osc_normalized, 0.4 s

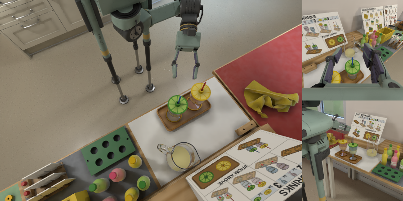R 597 77 349, 80 -48 -36, -52 -86 0, 60. Base. Camera 841 -172 905, -34 15 -93, 44 90 -1

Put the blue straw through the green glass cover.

done
